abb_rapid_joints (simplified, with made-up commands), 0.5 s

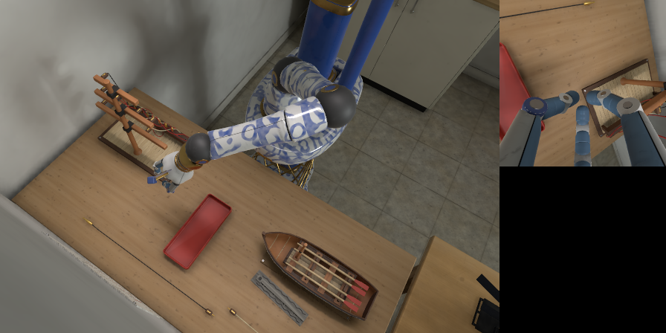R joints -52 53 -79 115 46 39 93, 513 -144 200, 18 -45 -87, -76 -63 17, 12, tips 0 -14 147, 12 7 147, -13 7 147. Torso joints 591. Base. Camera 789 272 1152, -42 -22 -88, -55 84 6
MoveAbsJ [-52.0,52.8,-78.9,114.8,46.2,39.2,93.0], v10, fine, tool0;
g_MoveTo 12.2;
Set_thumb [0.0,-13.8,146.8];
Set_index [12.3,7.1,146.6];
Set_middle [-12.5,6.9,146.9];
Set_torso [590.5];
Set_base [0.0,0.0,0.0];

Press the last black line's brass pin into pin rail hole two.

MoveAbsJ [-52.0,52.8,-79.0,114.9,46.2,39.2,93.0], v150, fine, tool0;
g_MoveTo 12.3;
Set_index [11.9,7.1,146.5];
Set_middle [-12.7,7.3,147.1];
Set_base [54.9,-36.2,0.0];
